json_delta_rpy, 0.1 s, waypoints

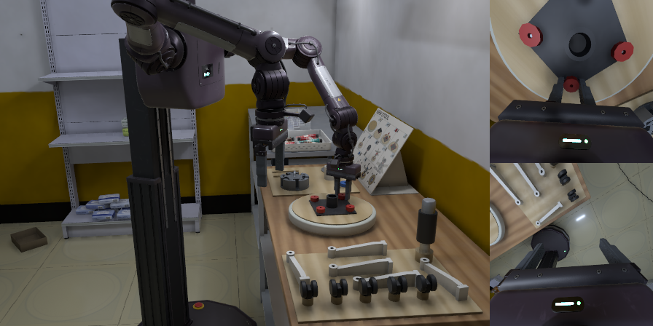R 442 -321 337, 0 0 -100, 0 -100 0, 110. L 497 268 67, 0 0 -100, -97 25 1, 28. Base. Camera 798 -1302 693, -38 88 -30, 92 39 -3

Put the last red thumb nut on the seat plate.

{"right": {"position": {"x": 0.6, "y": 0.5, "z": -0.1}}, "left": {"position": {"x": 0.3, "y": -0.2, "z": -1.5}, "rotation": {"roll": -0.1, "pitch": 0.0, "yaw": -1.8}, "grip": 0.37}, "base": {"forward": -0.5, "left": 0.3, "turn_left": 0.0}}
